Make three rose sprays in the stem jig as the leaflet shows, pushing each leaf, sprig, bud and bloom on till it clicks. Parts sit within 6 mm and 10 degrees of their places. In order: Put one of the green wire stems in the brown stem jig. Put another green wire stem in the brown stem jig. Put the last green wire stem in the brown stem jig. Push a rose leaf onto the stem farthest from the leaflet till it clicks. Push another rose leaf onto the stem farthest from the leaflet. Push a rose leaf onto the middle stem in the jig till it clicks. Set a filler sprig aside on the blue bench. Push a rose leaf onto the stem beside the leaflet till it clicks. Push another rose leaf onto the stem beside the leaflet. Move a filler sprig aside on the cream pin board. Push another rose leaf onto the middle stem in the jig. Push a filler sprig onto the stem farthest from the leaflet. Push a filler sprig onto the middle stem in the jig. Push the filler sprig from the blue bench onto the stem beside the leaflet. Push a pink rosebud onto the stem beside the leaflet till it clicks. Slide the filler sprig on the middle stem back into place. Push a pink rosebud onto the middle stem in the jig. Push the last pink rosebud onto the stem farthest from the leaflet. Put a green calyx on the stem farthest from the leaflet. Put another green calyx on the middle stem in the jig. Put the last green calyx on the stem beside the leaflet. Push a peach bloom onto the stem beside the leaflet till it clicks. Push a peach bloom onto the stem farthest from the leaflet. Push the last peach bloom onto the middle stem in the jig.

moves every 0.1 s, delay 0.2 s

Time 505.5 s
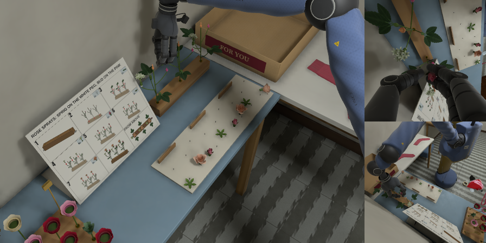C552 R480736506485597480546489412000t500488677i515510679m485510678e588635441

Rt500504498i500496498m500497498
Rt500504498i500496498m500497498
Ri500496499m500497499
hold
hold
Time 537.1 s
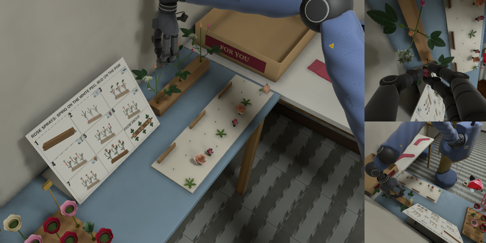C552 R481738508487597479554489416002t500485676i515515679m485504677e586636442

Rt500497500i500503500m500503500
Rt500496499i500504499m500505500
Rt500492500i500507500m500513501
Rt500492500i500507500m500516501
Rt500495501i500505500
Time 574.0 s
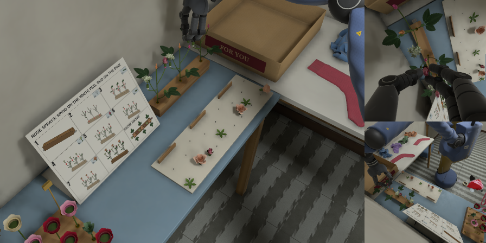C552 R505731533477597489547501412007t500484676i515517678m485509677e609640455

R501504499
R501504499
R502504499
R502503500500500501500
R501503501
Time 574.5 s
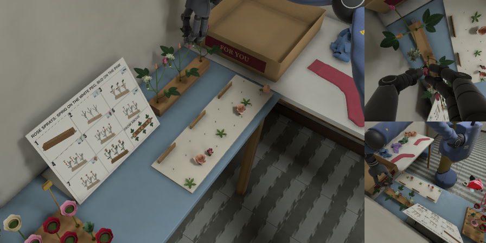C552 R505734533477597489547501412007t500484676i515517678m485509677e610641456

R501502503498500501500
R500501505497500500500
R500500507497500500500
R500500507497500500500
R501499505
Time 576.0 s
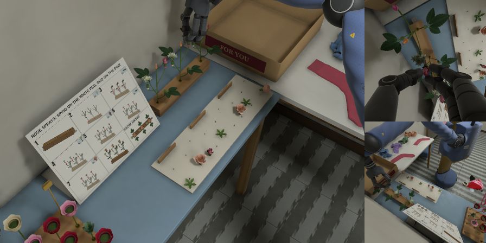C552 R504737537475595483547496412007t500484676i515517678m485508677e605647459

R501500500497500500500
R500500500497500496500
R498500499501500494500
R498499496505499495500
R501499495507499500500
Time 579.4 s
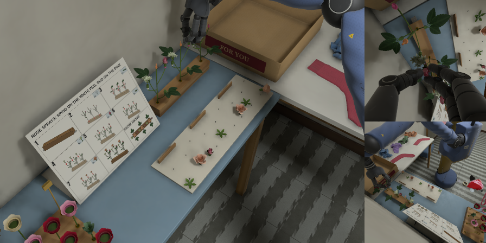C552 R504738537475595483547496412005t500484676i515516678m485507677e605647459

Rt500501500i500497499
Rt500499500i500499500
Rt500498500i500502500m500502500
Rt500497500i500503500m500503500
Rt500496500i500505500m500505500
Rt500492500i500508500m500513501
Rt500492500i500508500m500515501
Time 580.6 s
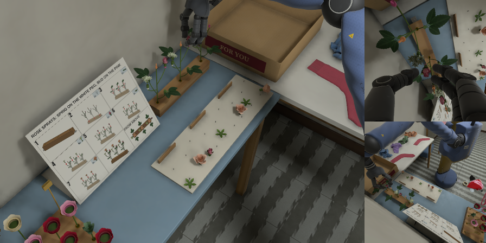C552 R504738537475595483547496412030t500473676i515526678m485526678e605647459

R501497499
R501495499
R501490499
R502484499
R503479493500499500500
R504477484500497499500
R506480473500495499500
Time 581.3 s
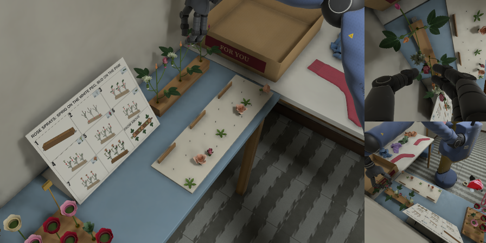C552 R504733536476595483547496412030t500473676i515526678m485526678e605644457

R508489461500493499500
R510498454499492499500
R510505452499491499500
R510511452499491499500
R510514452499491499500
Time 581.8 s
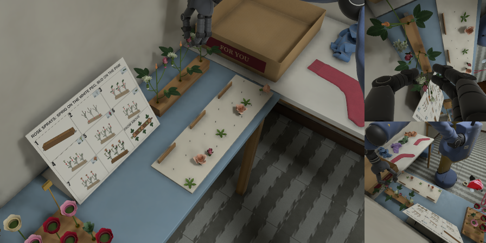C552 R509729517480596480558495419030t500473676i515526678m485526678e616634452

R510516452499491498500
R510517452499491498500e512501503
R510520451499491498500e512503505
R510521452499490499500e509503504
R510522454499490499500
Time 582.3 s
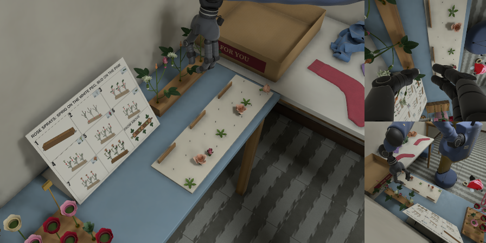C552 R514739491486596477570494429030t500473676i515526678m485526678e627631451

R510523455499491498500
R509524456499491498500
R509526456499491499500
R509528458499491499500
R509529460500491499500
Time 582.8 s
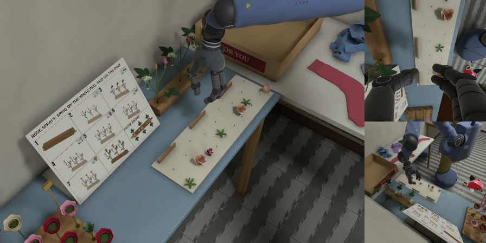C552 R519752468492596475581491442030t500473676i515526678m485526678e631631452

R508531461500492499500
R508533463500492499500
R507531470499492499500
R505523480500494499500
R503513488500497499500
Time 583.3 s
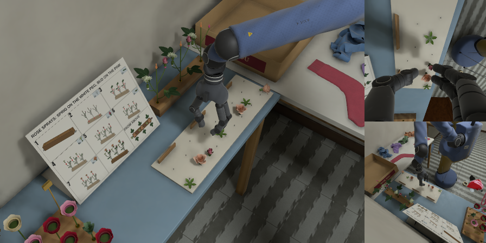C552 R523769449498597474589490455031t500473676i515526678m485526678e629635455

R503504494
hold
R501498500
hold
hold
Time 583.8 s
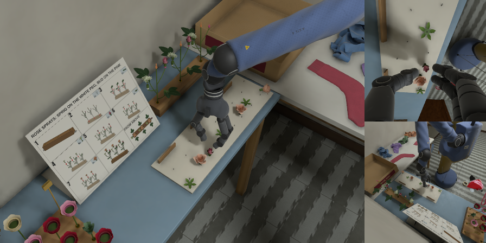C552 R524773446500597474590489457031t500473676i515526678m485526678e627637456

hold
hold
R501500496
R500503493
R498508490
R498512488
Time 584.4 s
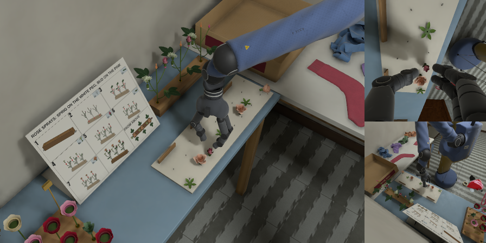C552 R524774445500597474590489457031t500473676i515526678m485526678e626637456

R499516489
R500516493
R501511497
R501506499
R501502499
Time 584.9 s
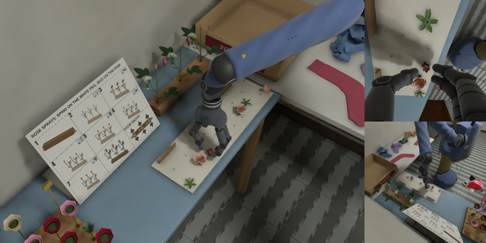C552 R523782441500597474590489457031t500473676i515526678m485526678e623641459

hold
hold
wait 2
Rt500504501i500495500m500495500
R502498499
Rt500504500i500495500m500495500
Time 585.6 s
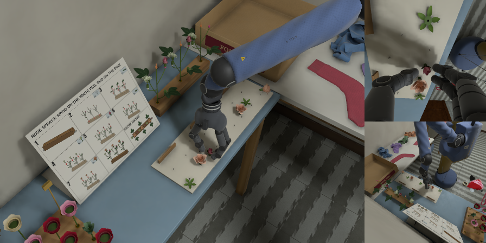C552 R523783441500597474590489457029t500474676i515526678m485525678e623642460

Rt500506500i500494500m500495500
Rt500506500i500495500m500495500
Rt500505500i500494500m500495500
Rt500506500i500494500m500495500
Rt500506500i500494500m500495500
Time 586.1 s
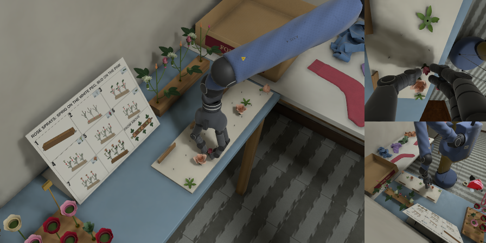C552 R523783441500597474590489457013t500482677i515517678m485517678e623642460

Rt500501500i500499500m500495500
Rm500494500
Rm500494500
Rt500503499i500496499m500499500
Rt500506498i500495498m500500499
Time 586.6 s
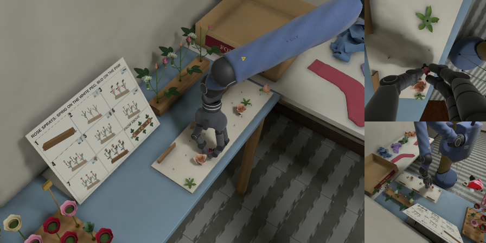C552 R523783441500597474590489457007t500483677i515516679m485510678e623642460

hold
Ri500495498m500500499
hold
Rt500503499
hold
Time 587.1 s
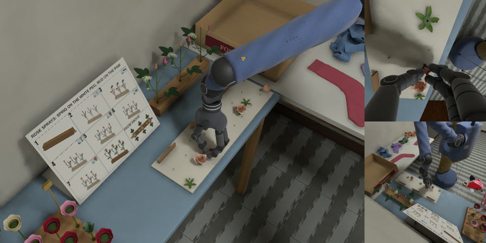C552 R523783441500597474590489457004t500486677i515516679m485509677e623642460

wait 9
R501497500
R501494500
R501491500
R501487499
R501485499
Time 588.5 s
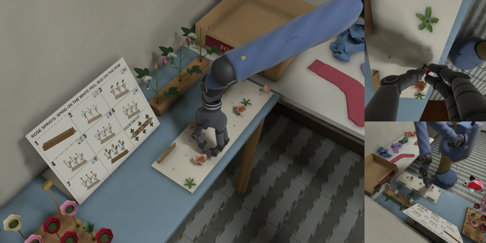C552 R523781441500597474590489457004t500486676i515516679m485509677e623641459

R501485500
R501488500
R501492500
hold
hold
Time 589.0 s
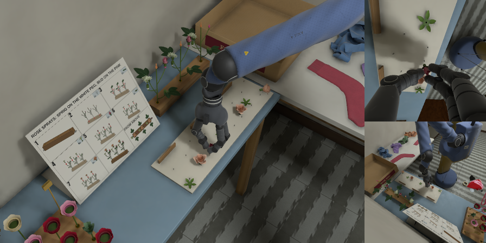C552 R523775441500597474590489457004t500486676i515516679m485509677e625638457

hold
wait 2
R505493506500501500500
R509487514500503500500
R514479527500505500500
R517473537500507499500
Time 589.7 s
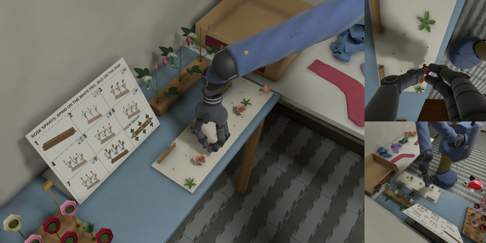C552 R524774443500597474589489456004t500486676i515516679m485509677e628637457

R517471543501509498500
R515473544501509498500
R512476545500508499500
R511476548500508499500
R509478548501509498500
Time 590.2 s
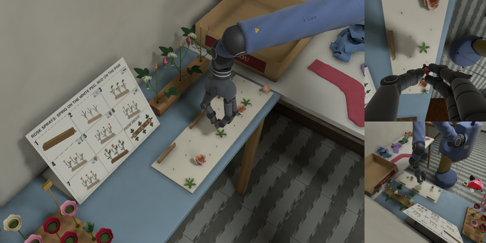C552 R531761463498597475582487444004t500486676i515516679m485509677e636632452

R507479548501509498500
R505480549501508498500
R503482550501508499500
R501483550501508499500
R499484548501508498500
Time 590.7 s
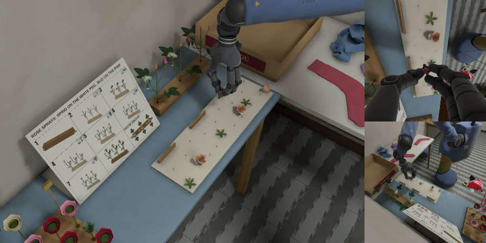C552 R534751490496597475572485432004t500486676i515516679m485509677e632630450

R497484549501508498500
R496484550501509499500
R495485550501508499500
R494485551501508499500
R492485551501508499500
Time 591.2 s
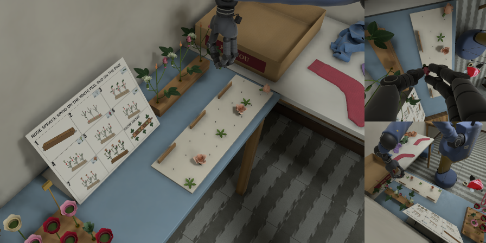C552 R531742519495597476559483421004t500486676i515516679m485509677e616633451

R491485550500509499500
R491486548500509499500
R490486548501509499500
R489487548501508499500
R488487547501507499500e460566523
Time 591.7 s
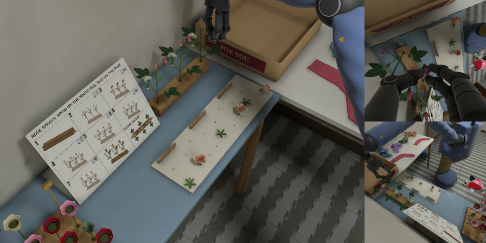C552 R526736544494597476547482414004t500486676i515516679m485509677e592648454

R491490537500506499500
R496492524500505500500
R499496511
R501497502501501501500
hold
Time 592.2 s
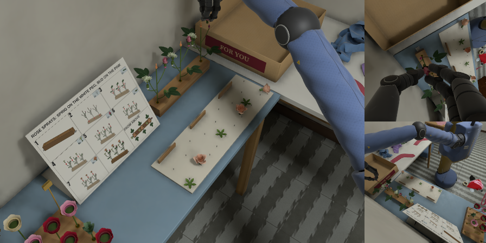C552 R520731563493597476537480409004t500486676i515516679m485509677e579671462

hold
hold
hold
hold
Rt500502500i500494498
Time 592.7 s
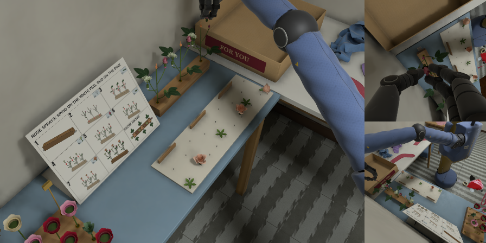C552 R520731564493597477537481409004t500486676i515516679m485509677e579671462

hold
R505499498500500502500
R508501499501500503500
R510501500501500503500
R509501500501500503500
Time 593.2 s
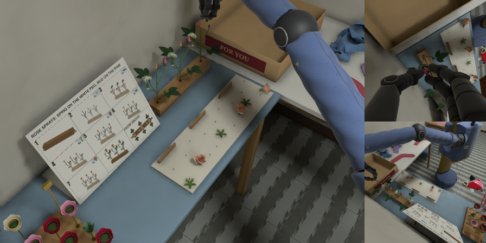C552 R521731564491597477537482409004t500486677i515516679m485509677e581669462

R506503500
R504504499
R502504498
R502504498
R502503499
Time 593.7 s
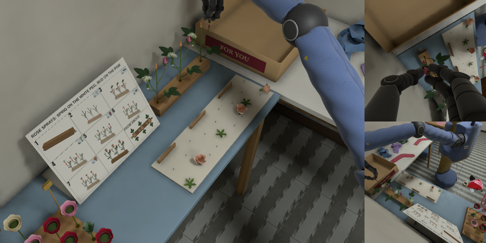C552 R524733565488597478538484409004t500486677i515516679m485509677e584666462

R502503499
R502503500499500501500
R503503501498500501500
R504502503498500502500
R504501504498500502500
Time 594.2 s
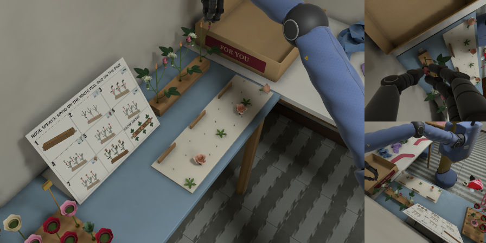C552 R524735565488597477538483409004t500486677i515516679m485509677e585669464

R504499503498500502500
R503500501
R502499499499500501500
hold
hold
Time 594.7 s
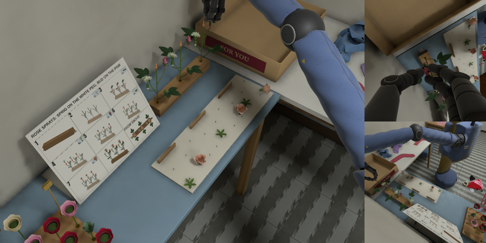C552 R525737567486595474538481410004t500486677i515516679m485509677e585674466

hold
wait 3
R501499497
hold
hold
hold
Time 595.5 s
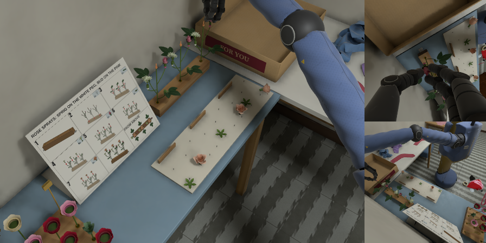C552 R525737567485595473538481410004t500486677i515516679m485509677e585674466

R502499498t500504498i500494498m500499500
R502501498
R502501498499500502500i500493498
R502500498498500503500
R500500499497500500500
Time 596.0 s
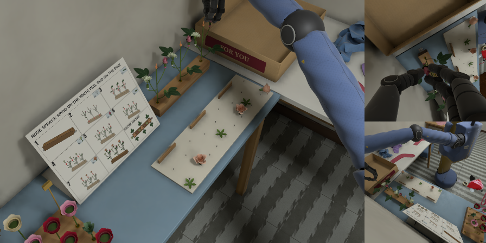C552 R525737567484595472538480410003t500487676i515516679m485508677e586675467

R500501499497500496500
R500501497501500494500e489519503
R501500495505500496500
R502497493508500501500
R504498494507500505500
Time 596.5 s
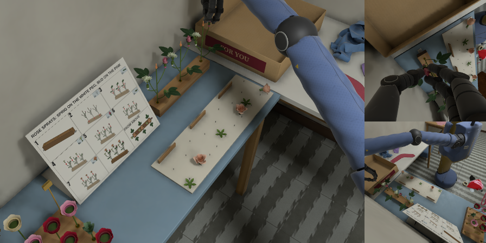C552 R524738567490596473537478410003t500487676i515515679m485508677e583676466

R505498498503500507500
R505499501498500507500
R502500503494500504500
R501500502493500500500
R500499499497500497500
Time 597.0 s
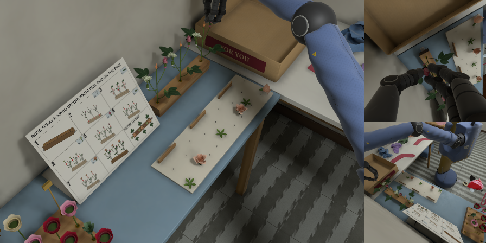C552 R525738567480594474539483409003t500486677i515515679m485508677e590670467

R500498496502500496500
R501497494503499497500
hold
hold
hold
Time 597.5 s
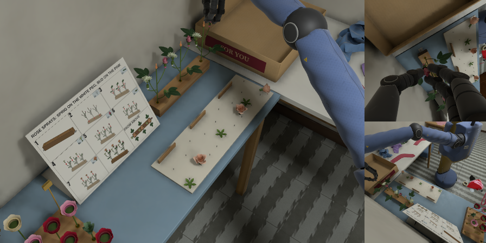C552 R525738567485595473539481410003t500486677i515515679m485508677e587673466

hold
R502498498
hold
hold
R501497498
R501496498
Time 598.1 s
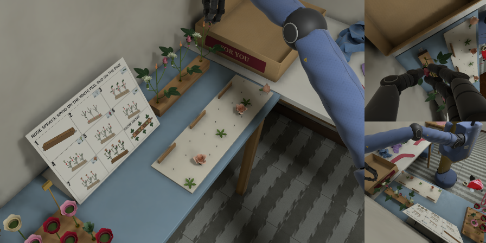C552 R525738567485595473539481410003t500486677i515515679m485508677e586673466

R502495498
R502495498
hold
hold
R502498498
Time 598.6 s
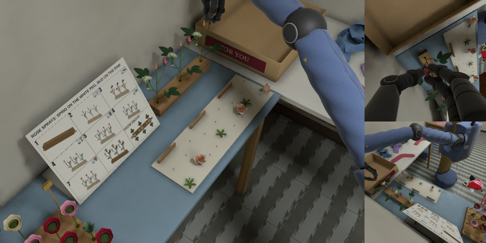C552 R525737567485595473539481410003t500486677i515515679m485508677e586673466

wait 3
R501500498
R501501498
R502502498
R502502498
hold
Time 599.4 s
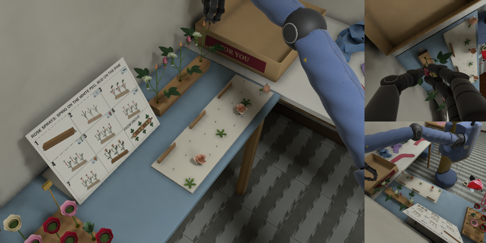C552 R525738567485595473539481410003t500486677i515515679m485508677e586673466

hold
hold
hold
hold
Rt500502499i500497499
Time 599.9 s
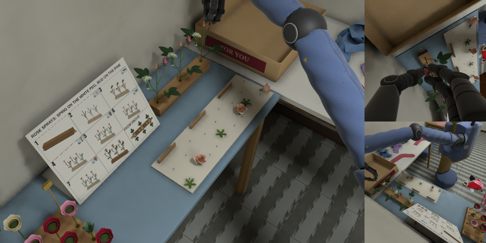C552 R525738567485595473539481410003t500486677i515515679m485508677e586673466

Rt500499500i500501500
Rt500498500i500502500m500502500
Rt500497500i500503500m500504500
Rt500496500i500504500m500505500
Rt500492500i500508500m500511501
Rt500491500i500508500m500513501
